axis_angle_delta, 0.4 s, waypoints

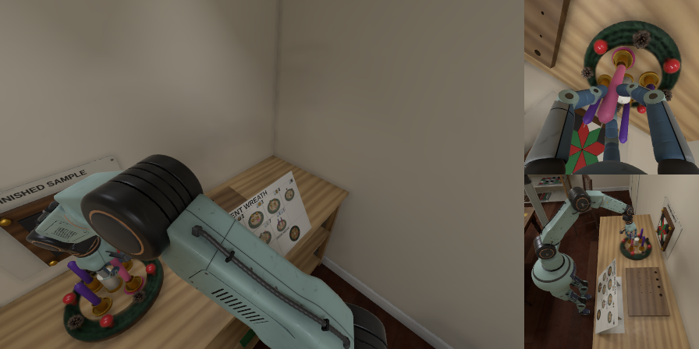R 587 235 189, 24 -10 -97, -8 99 -12, 15, tips 0 -15 146, 14 8 146, -13 8 146. Base. Camera 30 148 782, 56 -57 -60, -71 -70 0

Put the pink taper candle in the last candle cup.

position: -0.1 -0.3 -0.6; gripper: 0.1; thumb: 0.0 1.1 -0.5; index: -1.3 -0.7 -0.7; middle: 1.4 -0.8 -0.8
base: 0.0 0.0 0.0
